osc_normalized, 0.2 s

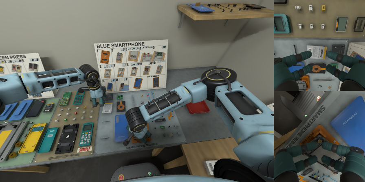R 308 -44 25, 7 -8 -99, 71 70 0, 10, tips 19 -13 109, 19 13 109, -19 12 109, -19 -12 109. L 512 157 75, 0 0 -100, 100 -2 0, 31, tips 19 23 109, 19 -24 109, -19 -24 109, -19 24 109. Base. Head -8 50. Camera 130 -9 600, 64 -8 -77, -13 -99 0

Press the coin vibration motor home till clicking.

[-0.008, -0.002, -0.002, 0.001, 0.015, -0.042, 0.81, 0.000, 0.000, 0.000, 0.000, 0.000, 0.000, 0.000, 0.000, 0.000, 0.000, 0.000, 0.000, 0.000, 0.000, 0.000, 0.000, 0.000, 0.000, 0.45, 0.000, 0.000, 0.000, 0.000, 0.000, 0.000, 0.000, 0.000, 0.000, 0.000, 0.000, 0.000, 0.000, 0.000, 0.000, 0.000, 0.000]
